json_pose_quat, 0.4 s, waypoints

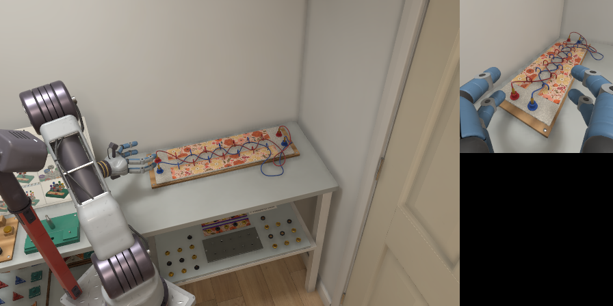R 705 305 158, 95 -20 -25, -21 -98 1, 93, tips 18 -55 147, 18 54 147, -18 54 147, -18 -54 147. Camera -12 -548 1082, 62 41 -66, 51 -86 -5
{"arm": {"position": [0.705, 0.305, 0.158], "rotation": [0.068, 0.788, -0.079, 0.607], "gripper": 0.093, "thumb": [0.018, -0.055, 0.147], "index": [0.018, 0.054, 0.147], "middle": [-0.018, 0.054, 0.147], "ring": [-0.018, -0.054, 0.147]}}

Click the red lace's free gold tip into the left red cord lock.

{"arm": {"position": [0.703, 0.305, 0.158], "rotation": [0.076, 0.789, -0.086, 0.604], "gripper": 0.126, "thumb": [0.018, -0.072, 0.147], "index": [0.018, 0.072, 0.147], "middle": [-0.018, 0.072, 0.147], "ring": [-0.018, -0.072, 0.147]}}
